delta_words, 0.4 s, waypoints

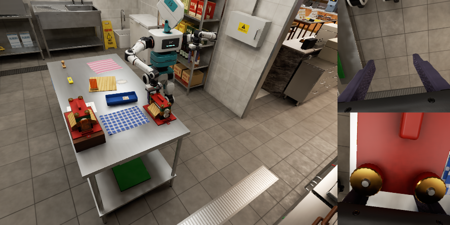R -43 955 1305, 0 100 0, -84 0 -54, 67. L 311 739 1727, 0 100 0, 84 0 55, 80. Base. Camera 1005, 6 63 77, 99 -10 0

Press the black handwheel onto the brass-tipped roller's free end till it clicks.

R right 7 up 1 near 10 tipnear 1 close 10 L right 0 B500500500
